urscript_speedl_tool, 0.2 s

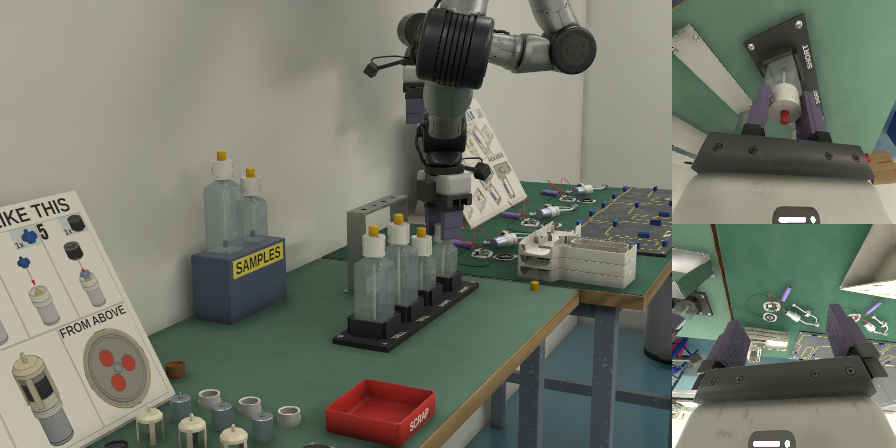R 166 197 1950, 0 100 0, 15 0 99, 94. L 183 366 1602, 0 100 -1, 49 0 -87, 33. Base. Camera 479, 0 21 98, 100 2 0

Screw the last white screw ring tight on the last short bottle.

speedl(in_tool([0.000, 0.000, 0.000, 0.00, 0.00, 0.00]), a=5) # right
rq_move(0) # right
speedl(in_tool([-0.003, 0.003, 0.000, 0.00, 0.00, 2.05]), a=5) # left
rq_move(195) # left
set_base([0.000, 0.000, 0.00])
